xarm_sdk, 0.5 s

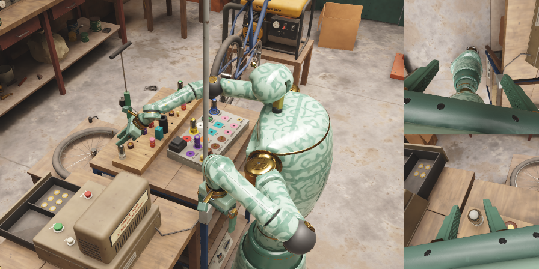R 729 7 140, 68 27 -68, 36 -93 -1, 41. L 153 452 334, 0 -1 -100, 90 -43 0, 110. Base. Camera -83 1302 1390, 24 -73 -64, -95 -31 0
right.set_servo_cartesian([728.8, 7.4, 140.3, -179.3, -47.3, 20.8])
right.set_gripper_position(320)
left.set_servo_cartesian([152.9, 452.0, 333.8, 179.7, 0.3, 64.2])
left.set_gripper_position(850)
base.move(0.0, 0.0, 0.0)

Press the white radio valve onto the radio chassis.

right.set_servo_cartesian([732.1, 8.7, 136.3, -179.6, -47.6, 21.8])
left.set_servo_cartesian([152.4, 451.8, 333.9, 179.7, 0.3, 64.3])
